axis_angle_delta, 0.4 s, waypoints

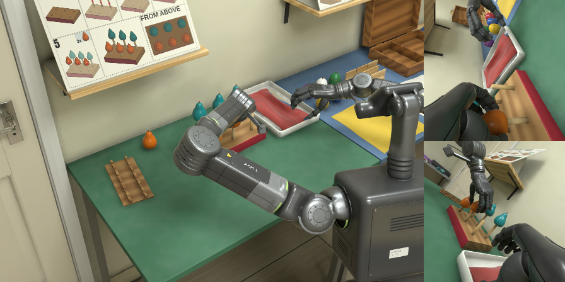R 644 32 95, 15 56 -82, 17 80 58, 62, tips 15 8 124, 21 85 125, 4 85 125, -13 86 121, -27 88 109. L 605 286 116, 44 31 -84, -61 79 -2, 41, tips 15 -17 124, 20 -71 125, 4 -74 125, -13 -67 121, -28 -90 109. Base. Camera -673 643 1083, 77 -16 -62, -21 -98 0

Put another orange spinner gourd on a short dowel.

right position: 0.0 0.0 0.0; rotation: 0.15 -0.11 -0.98 0.9; gripper: 6.3; thumb: 0.0 -0.1 0.0; index: 0.0 0.0 0.0; middle: 0.0 0.0 0.0; little: 0.0 0.0 0.0
left position: 0.0 -0.1 -1.1; gripper: 2.5; thumb: 0.0 -1.1 -0.1; index: 0.1 0.5 -0.1; middle: 0.0 0.5 -0.1; ring: 0.0 0.1 0.0; little: 0.0 0.0 0.0
base: 0.0 0.0 0.0
